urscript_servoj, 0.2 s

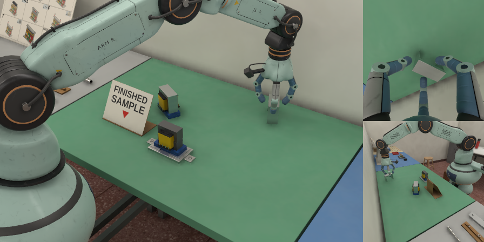R joints 14 58 52 3 63 -49, 634 -162 63, 0 1 -100, 83 56 0, 57, tips 0 -36 146, 32 18 146, -31 18 146. Torso joints 273. Base. Camera -324 -771 757, 57 60 -56, 71 -70 -2
servoj([0.2454, 1.0084, 0.9042, 0.0473, 1.0970, -0.8617])
rq_move(153)
set_thumb([0.000, -0.036, 0.146])
set_index([0.032, 0.018, 0.146])
set_middle([-0.031, 0.018, 0.146])
set_torso([0.273])
set_base([0.000, 0.000, 0.0000])

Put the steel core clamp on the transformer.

rq_move(187)
set_thumb([0.000, -0.024, 0.147])
set_index([0.023, 0.012, 0.146])
set_middle([-0.021, 0.012, 0.146])
